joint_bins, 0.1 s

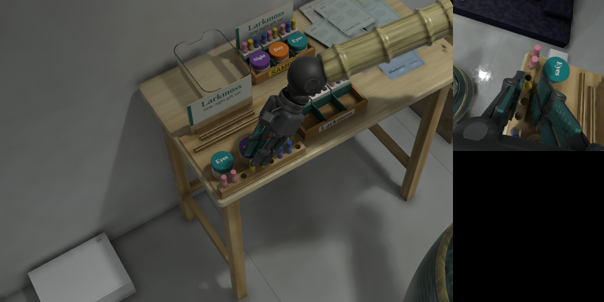R joints 104 20 73 107 -66 -42 -24, 624 218 87, -10 57 -82, 99 17 -1, 23. Torso joints 441. Camera -190 521 1324, 56 -16 -81, -35 -93 -6

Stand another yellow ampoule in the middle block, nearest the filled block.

128 128 128 128 128 128 128 19 128
